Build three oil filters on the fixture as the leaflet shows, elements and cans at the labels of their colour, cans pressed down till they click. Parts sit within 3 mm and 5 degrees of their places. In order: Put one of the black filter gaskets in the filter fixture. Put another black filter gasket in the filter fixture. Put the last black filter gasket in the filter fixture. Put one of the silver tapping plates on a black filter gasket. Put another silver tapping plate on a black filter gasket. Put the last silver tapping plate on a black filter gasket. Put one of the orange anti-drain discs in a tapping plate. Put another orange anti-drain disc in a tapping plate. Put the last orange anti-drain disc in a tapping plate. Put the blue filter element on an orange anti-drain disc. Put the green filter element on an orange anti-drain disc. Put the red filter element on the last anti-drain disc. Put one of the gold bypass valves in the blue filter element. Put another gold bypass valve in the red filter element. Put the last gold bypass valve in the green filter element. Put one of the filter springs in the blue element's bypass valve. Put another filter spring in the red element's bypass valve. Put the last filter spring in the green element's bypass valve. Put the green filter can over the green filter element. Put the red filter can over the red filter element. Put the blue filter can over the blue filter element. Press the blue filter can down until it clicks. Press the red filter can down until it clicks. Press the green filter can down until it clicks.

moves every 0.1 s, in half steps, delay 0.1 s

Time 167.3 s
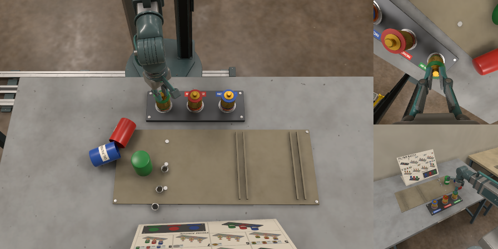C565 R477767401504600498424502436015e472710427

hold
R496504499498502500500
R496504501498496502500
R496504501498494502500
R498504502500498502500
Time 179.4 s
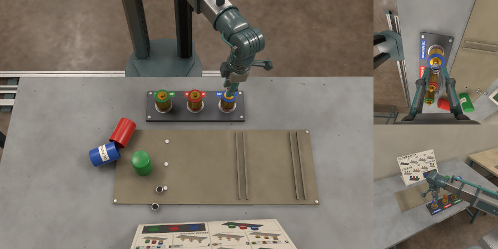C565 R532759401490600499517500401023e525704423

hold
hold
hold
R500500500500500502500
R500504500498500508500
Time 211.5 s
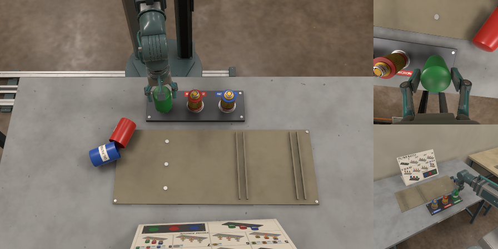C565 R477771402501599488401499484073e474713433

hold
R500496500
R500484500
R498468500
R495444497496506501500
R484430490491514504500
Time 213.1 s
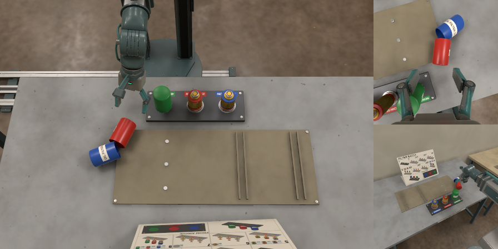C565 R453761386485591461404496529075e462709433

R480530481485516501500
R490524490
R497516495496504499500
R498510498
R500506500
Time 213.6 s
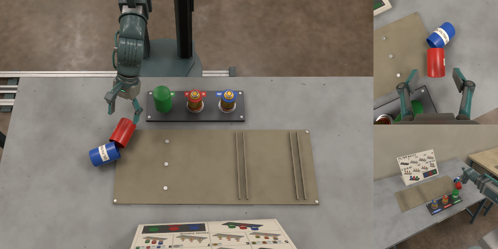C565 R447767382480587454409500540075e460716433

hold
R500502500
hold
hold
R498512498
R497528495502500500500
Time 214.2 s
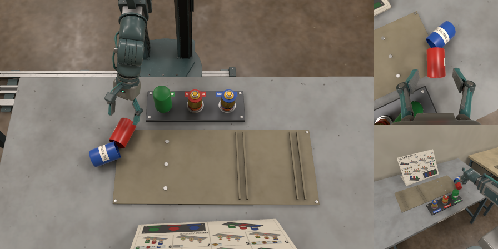C565 R447768382480586454409500541075e460716433

R496552489
R495570487
R493572486502500498500
R494562488
R496544491
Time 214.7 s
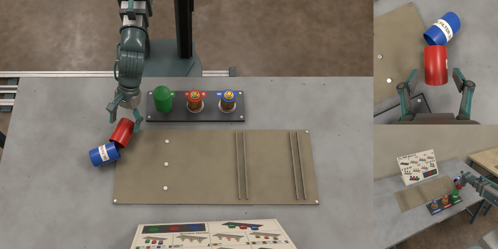C565 R446779379480587455409500541075e459725430

R497528493500500500500
R498516498
R498508500
R500504500
hold
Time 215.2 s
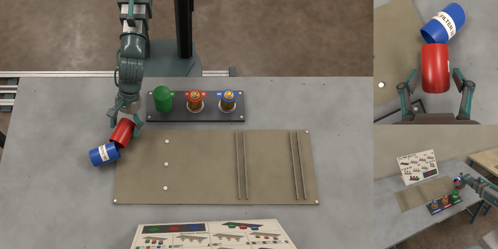C565 R446785378480587455409500541075e458730428

R500500498500500500474
R500500500
R500500500
hold
hold
hold
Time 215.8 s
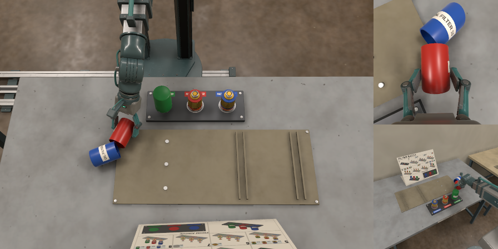C565 R446785378480587455409500541059e458730428

hold
hold
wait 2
R500484500
R500464500500498502500
R502440500502488509500
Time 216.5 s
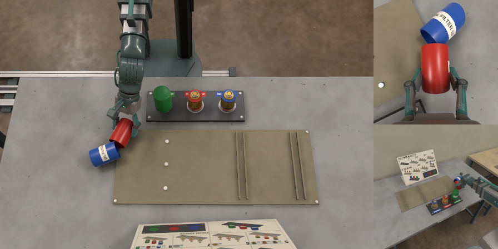C565 R446784378480587455409500541057e458730428

R504426501504476519500
R508422502506462530500
R513426505507454541500
R523434509510448545500
R532440513512446548500
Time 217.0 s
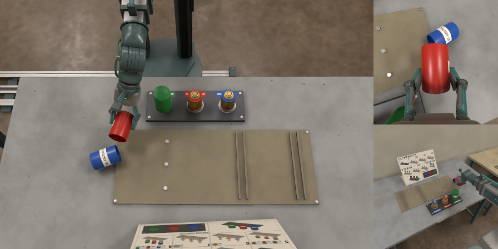C565 R447770378476585454404485523057e461719430

R541446517514446548500
R549452519516446549500
R555460521518448549500
R557466521518448547500
R560472524520450548500
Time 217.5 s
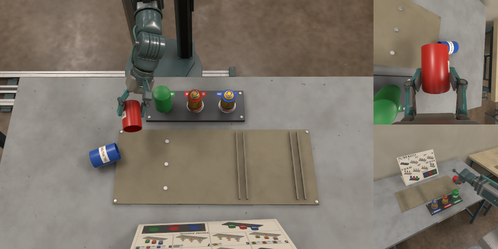C565 R456759382465580451414452482057e473712435

R560476524520450548500
R562480524522452550500
R565482523523452550500
R565482523525454551500
R564482525525454551500
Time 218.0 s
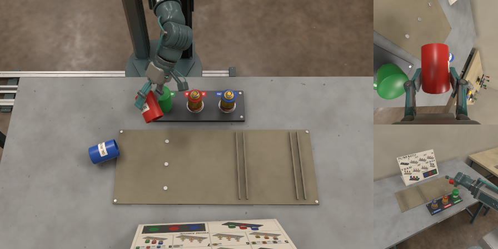C565 R469753387456573448449432447057e487711441

R564482527528456549500
R564482527528456549500
R564484527530458550500
R564484525531458552500
R564486525533460553500
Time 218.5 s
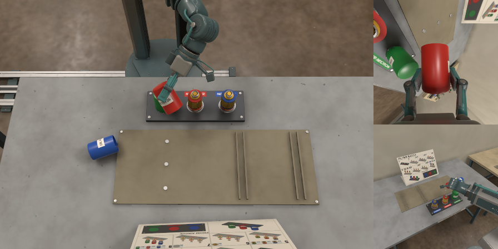C565 R482750392447566446496435424057e502711446

R566486525534460551500
R566490525534462551500
R566494525536464551500
R562502524538466552500
R558514523538466552500
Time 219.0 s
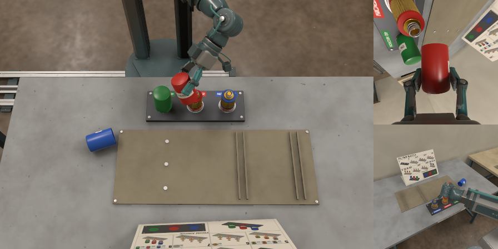C565 R496747398439558445540462416057e517713450

R541528517535470547500
R524538510528476539500
R508538502519486525500
R502532500
R500522500
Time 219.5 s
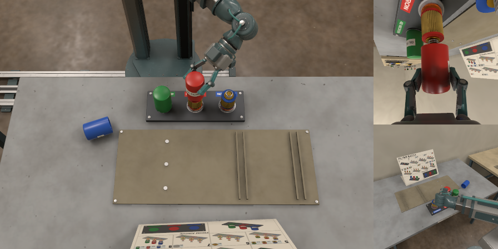C565 R504753401433550445563498422057e527721452

R500514500
hold
hold
hold
hold
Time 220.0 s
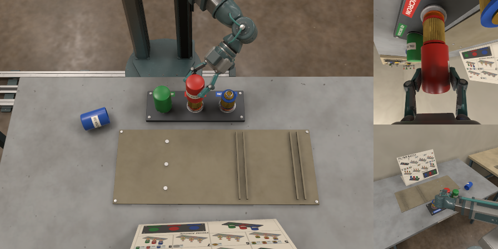C565 R504756401433550445563500423057e527724451

hold
hold
hold
hold
hold
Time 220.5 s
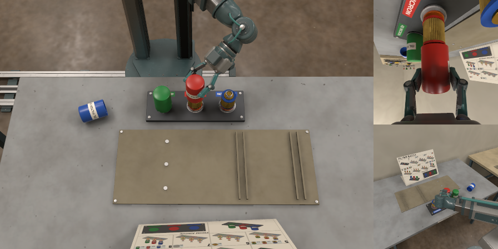C565 R504756401433550445563500423057e527724451

hold
hold
hold
R500502502
R502504502
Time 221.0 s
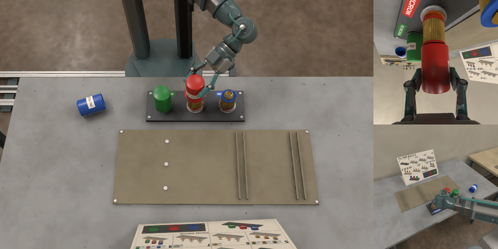C565 R504756401433550445563500423057e527724451

R502512502
R500522500
R500534500
R500544500
R500554500
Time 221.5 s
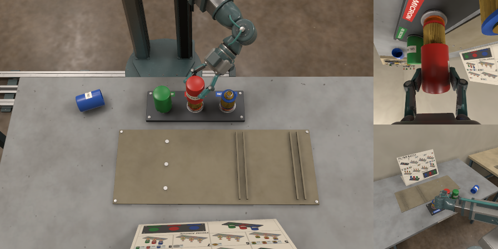C565 R504759401433550445563500423057e527726451

R500558500
R500552500
R500540500
R500526500
R500520500
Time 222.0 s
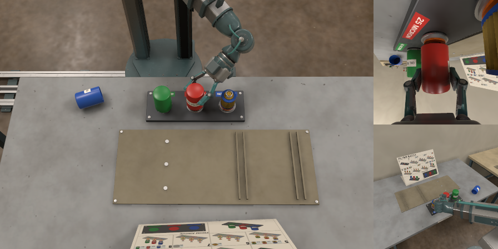C565 R504770401433550445563500423057e527735451

R500514500
R500512500
hold
hold
hold
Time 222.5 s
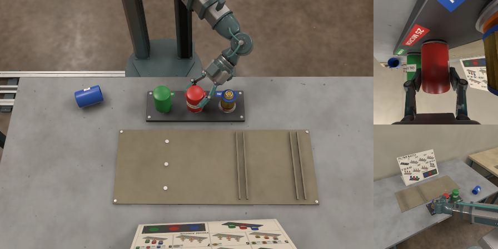C565 R504773401433550445563500423057e527738451

R500504500500500498517
hold
hold
R500502500
hold
hold
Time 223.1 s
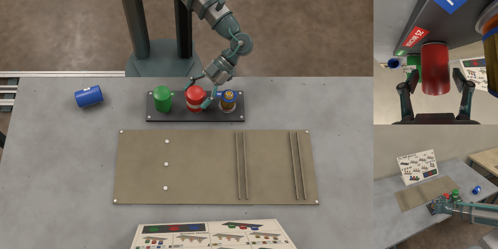C565 R504773401433550445563500423075e527738451

R503492503
R510478508
R521454517
R531428525500500500503
R533404528500500500503
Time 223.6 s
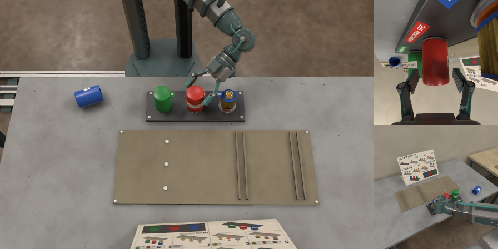C565 R506769403433550445563500423075e528735452

R527384525502500500503
R497396512508506500500
R457432492519514496500
R419474480528522492500
R399504473534526487500
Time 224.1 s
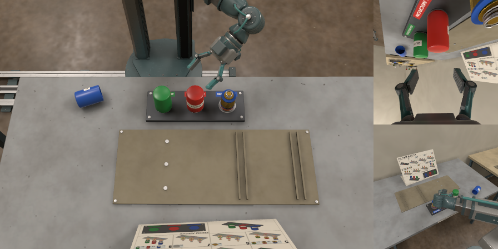C565 R506749406432555452560504420078e530718454

R395520476535526483500
R396528481535524481500
R397530485533524479500
R398528489532522476500
R397526491530522474500
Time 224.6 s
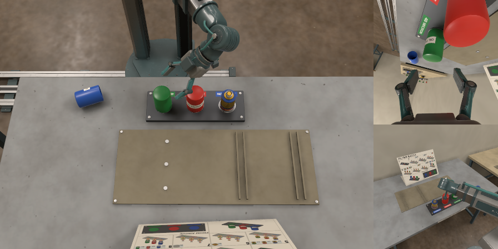C565 R484754401434573480546518413078e513712436

R399524494531522472500
R398522496529520470500
R400518498526520467500
R402514500524518465500
R401510502521518464500
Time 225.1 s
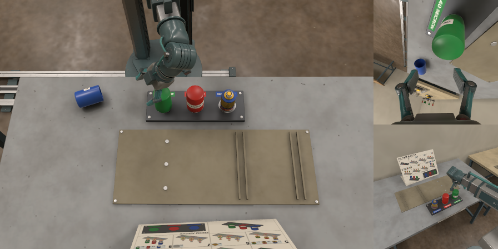C565 R463759400451587506538528412078e488710422

R403508505519516461500
R400504506515516460500
R400500506512514458500
R400494508508514457500
R399490510504512456500
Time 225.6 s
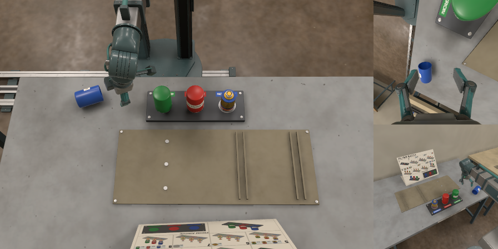C565 R442760401480596522536528411078e458707414

R398486514499512457500
R396484515496510456500
R393484519494510456500
R395494521489510457500
R398512524485510460500
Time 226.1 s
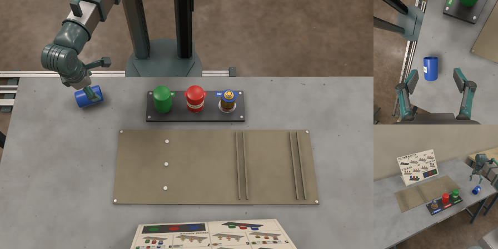C565 R420757404514597521536514408078e424703415

R417536524485508468500
R447556519488504479500
R475560511494502488500
R493548505
R500530502
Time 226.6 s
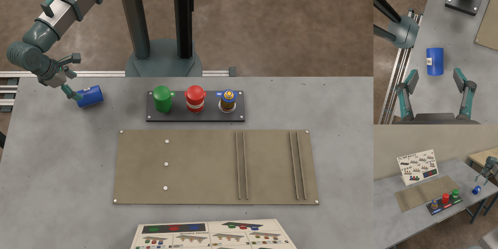C565 R407766408534593512533500406078e400711423

R500516500
R500508500
R500504500
hold
R500502500
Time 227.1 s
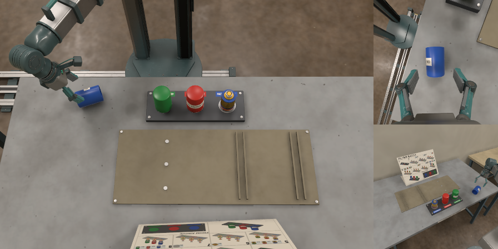C565 R406769408534593512533500406078e400715423

hold
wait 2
R500512500
R502528502500500502500
R503552503
R507570504499502504500
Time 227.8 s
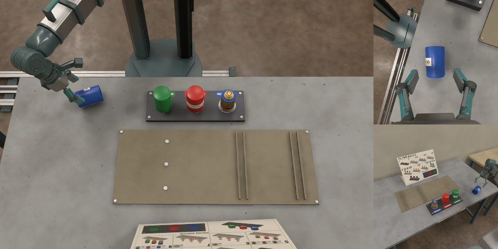C565 R407772408533594512533500406078e400716423

R509572504
R509562504
R507544504
R504530501
R502516500
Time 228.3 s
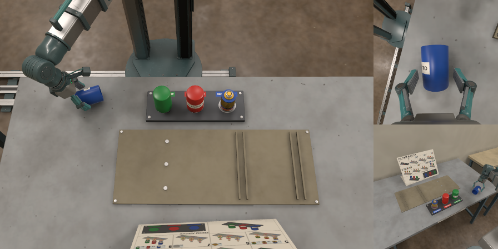C565 R408785409532594511532500405078e402727424

R502510500
hold
hold
hold
R500500500500500500471
hold
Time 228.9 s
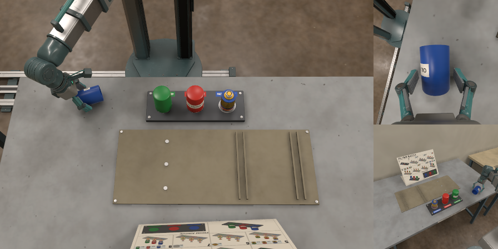C565 R409786409532594511532500405078e403729424

hold
hold
hold
hold
hold
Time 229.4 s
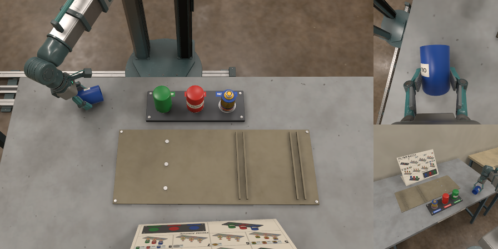C565 R409786409532594511532500405057e403729424

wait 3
R500484500
R500464500497500503500
R502432498493498511500
R509404496487498520500
R522386493483496529500
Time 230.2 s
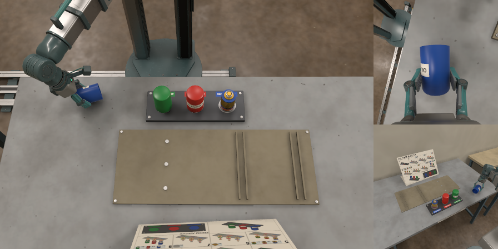C565 R408781409530595510533499405057e404724425

R540380488480496532500
R563390484480496534500
R585404478480498534500
R605430472482498535500
R618452467482496535500
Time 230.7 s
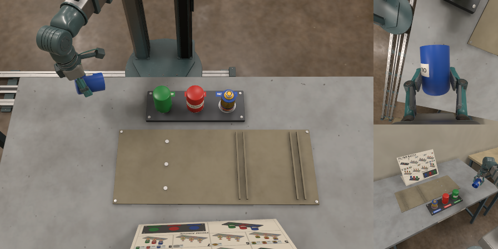C565 R418758406507600498536495407057e423703431

R626468467482496535500
R630476468480496532500
R631478472480496532500
R633480475482496535500
R634480477482496535500
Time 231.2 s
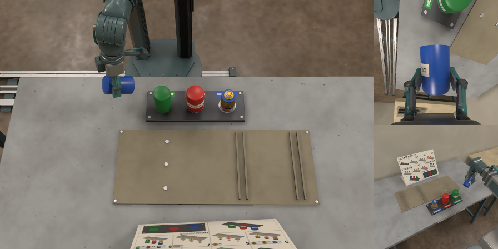C565 R444750400482597484540493408057e456698433

R633480481482496535500
R633480485482496535500
R634480489484496535500
R635480494484498535500
R636480498484498535500
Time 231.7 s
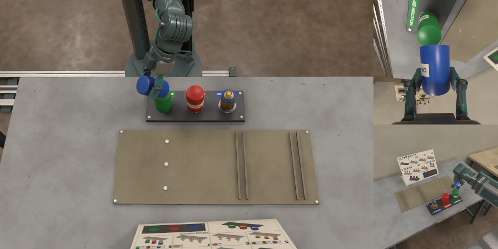C565 R472746396458586472544492411057e489699436

R634480504484498535500
R634478508486498536500
R632478513486498536500
R634480516486498536500
R633486518486498536500
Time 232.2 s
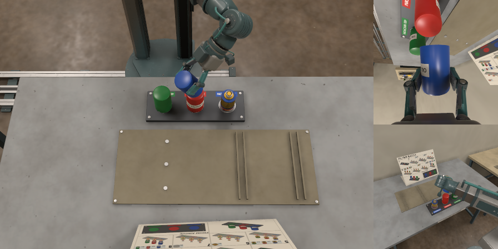C565 R501741396437568462547494412057e522704439

R631498519486498536500
R621526517486500536500
R603554515488500536500
R570572510489500530500
R536574504493500523500
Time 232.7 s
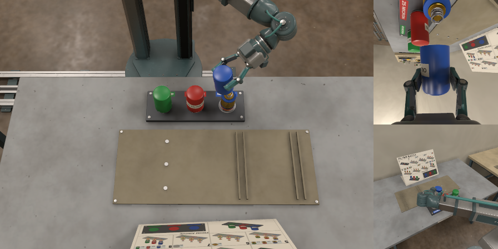C565 R527743400422545455549498413057e553716443

R512558503495500513500
R502540500
R500522500
R500514500
hold
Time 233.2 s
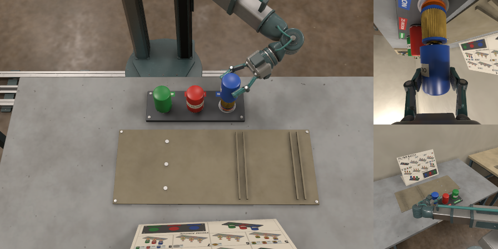C565 R532755401418534454549500413057e560731443

hold
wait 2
R498502500
R498504500
R500512500
R500522500
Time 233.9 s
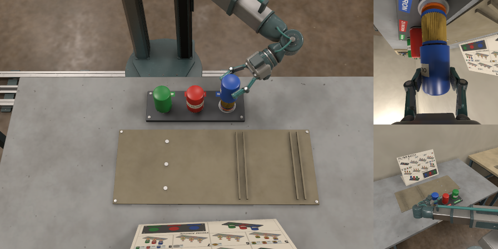C565 R532756401418534454549500413057e560732443

R500536500
R500546500
R500554500
R500556500
R500550500
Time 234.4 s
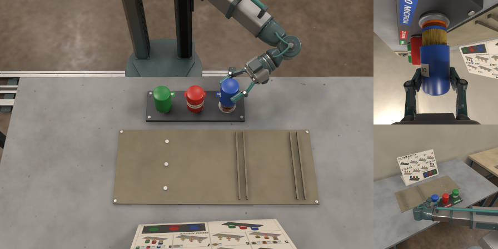C565 R532763401418534454549500413057e560738443

R500540500
R500528500
R500520500
R500514500
R500512500
